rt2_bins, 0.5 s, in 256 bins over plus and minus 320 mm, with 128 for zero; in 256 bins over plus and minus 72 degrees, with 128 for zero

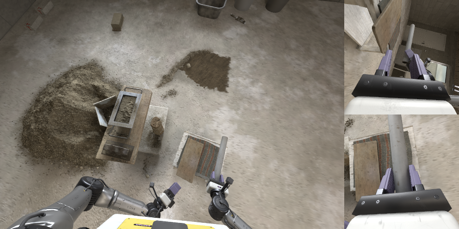R 180 -247 328, 69 -20 -69, -27 -96 0, 35. L 110 -27 312, 72 -67 -21, 15 -14 98, 45. Base. Head 5 69. Camera 216 5 1144, 36 3 -93, 8 -100 0

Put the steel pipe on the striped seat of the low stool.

0 130 136 103 128 128 128 255 149 172 134 163 150 164 109 128 128 128 128 128
